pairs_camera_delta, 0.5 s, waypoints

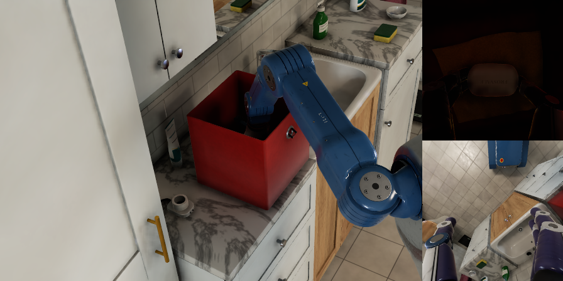R 652 -260 1399, 10 77 63, -98 19 -8, 126, tips 0 -75 146, 12 74 147, -12 74 147. L 134 54 1654, 1 67 74, 73 -52 45, 77, tips 0 49 145, 12 -45 147, -12 -45 147. Camera 1126, -10 -77 -63

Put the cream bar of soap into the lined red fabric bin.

R: position x=+0 y=+0 z=+0 rotation rx=+0.1 ry=+0.0 rz=+0.0 | L: position x=+1 y=+5 z=+4 grip=-15 thumb thumb_x=+0 thumb_y=-23 thumb_z=-3 index index_x=+0 index_y=+20 index_z=-2 middle middle_x=+0 middle_y=+20 middle_z=-2
